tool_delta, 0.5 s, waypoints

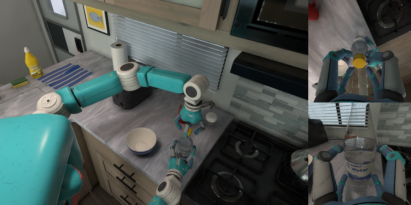R 140 736 533, 37 10 92, 64 70 -33, 98, tips 0 -56 123, 55 0 123, 0 55 123, -55 0 123. L 145 602 539, -1 100 0, 92 1 -38, 50, tips 0 32 122, 31 0 122, 0 -31 122, -31 0 122. Camera 819, 1 65 76, 100 -1 0

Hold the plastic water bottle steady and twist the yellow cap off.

R500500505499501500471t500518500i466500496m500465495r535500495 L500500504500500502504t500501501i503500502m500497501r497500501
